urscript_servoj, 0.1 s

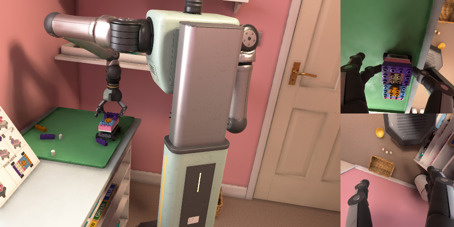R joints -13 3 -15 128 -1 -115 -74, 348 -157 92, 0 0 -100, 0 100 0, 126, tips 0 -75 145, 23 74 147, 0 74 147, -23 74 147. L joints 91 44 -121 118 -62 -15 -136, 417 220 94, 3 0 -100, -44 -90 -2, 57, tips 0 38 138, 23 -78 145, 0 -37 140, -23 -77 145. Torso joints 755. Base. Camera -959 452 716, 85 -34 -39, -33 -94 9
servoj([-0.2346, 0.0539, -0.2569, 2.2403, -0.0195, -1.9994, -1.2907]) # right
rq_move(0) # right
set_thumb([0.000, -0.075, 0.145]) # right
set_index([0.023, 0.074, 0.147]) # right
set_middle([0.000, 0.074, 0.147]) # right
set_ring([-0.023, 0.074, 0.147]) # right
servoj([1.5896, 0.7675, -2.1150, 2.0562, -1.0790, -0.2604, -2.3651]) # left
rq_move(140) # left
set_thumb([0.000, 0.038, 0.138]) # left
set_index([0.023, -0.078, 0.145]) # left
set_middle([0.000, -0.037, 0.140]) # left
set_ring([-0.023, -0.077, 0.145]) # left
set_torso([0.755])
set_base([0.000, 0.000, 0.0000])

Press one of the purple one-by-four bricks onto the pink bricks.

servoj([1.5853, 0.7414, -2.1041, 2.0172, -1.0782, -0.2402, -2.3723]) # left
rq_move(171) # left
set_thumb([0.000, 0.015, 0.131]) # left
set_middle([0.000, -0.002, 0.128]) # left
set_ring([-0.023, -0.078, 0.145]) # left
set_base([0.000, 0.000, -0.0004])
